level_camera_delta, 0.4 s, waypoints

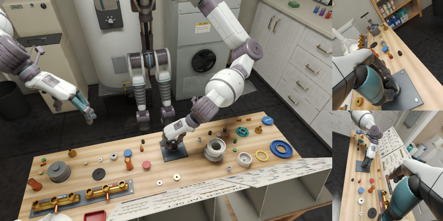R -337 503 487, 1 100 0, 95 -1 -32, 119, tips 21 -14 152, 30 130 154, 6 130 155. L 23 773 539, -1 100 3, 97 0 26, 23, tips 22 -37 153, 33 -79 155, 9 -80 154. Camera 835, -1 72 70, 100 2 0

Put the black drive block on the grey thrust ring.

R489498497500501500500t500500500i500500500m500500500 L501500500500500500485t503483495i499510497m500508497
